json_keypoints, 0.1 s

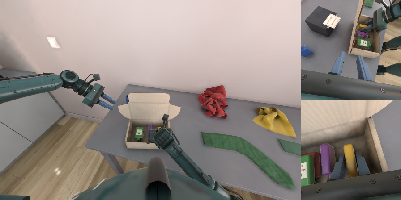R 436 -31 28, 58 1 -82, 2 -100 0, 27. L 493 217 185, 3 -70 -72, -100 -3 -2, 30. Base. Head 3 42. Camera 113 4 570, 74 4 -67, 5 -100 0
{"right": {"points": [367.1, -32.9, 126.1, 435.7, -8.1, 28.1, 436.8, -54.6, 28.1]}, "left": {"points": [489.1, 301.1, 270.7, 468.1, 216.8, 184.2, 518.3, 218.1, 185.2]}, "base": [0.0, 0.0, 0.000], "head": [0.048, 0.733]}

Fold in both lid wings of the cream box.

{"right": {"points": [367.1, -32.9, 127.2, 435.6, -4.1, 29.1, 436.9, -58.6, 29.2]}, "left": {"points": [489.2, 301.4, 270.9, 468.2, 217.1, 184.4, 518.3, 218.4, 185.5]}, "base": [-0.1, 0.1, 0.000], "head": [0.050, 0.733]}
